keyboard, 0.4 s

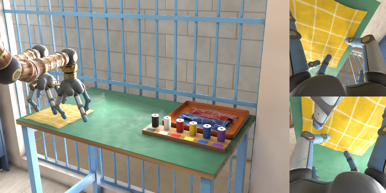R -360 611 1515, 0 100 0, 84 0 54, 74, tips 0 -47 179, 146 0 157, 0 46 179, -146 0 157. L -521 610 1613, 0 100 0, -85 1 -53, 74, tips 0 47 179, 146 0 158, 0 -47 179, -146 0 157. Base. Camera 618, -1 33 94, 100 2 0

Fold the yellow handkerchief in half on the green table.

R> f4 L> f5
